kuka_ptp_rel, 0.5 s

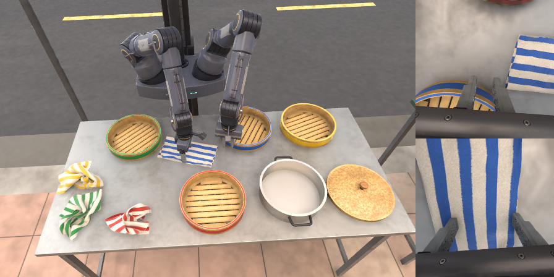R joints -42 74 -29 89 20 31 119, 469 5 755, 2 -1 -100, 96 -28 2, 84. L joints 0 49 -1 94 -29 41 6, 504 197 832, -1 0 -100, -29 -96 1, 24. Torso joints 531. Base. Camera 1286 64 1796, -65 4 -76, 8 100 -2

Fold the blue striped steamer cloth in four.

R: PTP_REL {A1 -1.04, A2 -7.32, A3 -1.95, A4 2.98, A5 -1.59, A6 5.17, A7 -1.72}
R: GRIP(80.1)
L: PTP_REL {A1 -2.17, A2 1.05, A3 0.03, A4 0.96, A5 -1.03, A6 -1.41, A7 0.77}
L: GRIP(30.1)
